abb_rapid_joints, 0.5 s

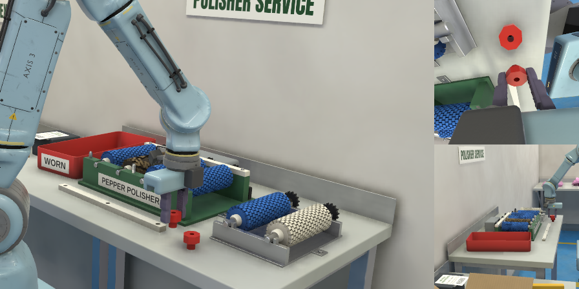R joints 33 9 10 133 -14 44 56, 361 -136 45, 1 0 -100, -100 -1 -1, 30. Torso joints 428. Camera -361 -811 404, 75 62 -22, 65 -76 7
MoveAbsJ [33.1,8.5,9.6,133.2,-13.6,44.2,55.9], vmax, fine, tool0;
g_MoveTo 30.2;
Set_torso [428.2];

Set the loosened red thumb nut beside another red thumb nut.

MoveAbsJ [35.4,12.4,12.3,135.3,-14.3,37.4,61.2], vmax, fine, tool0;
g_MoveTo 1.4;
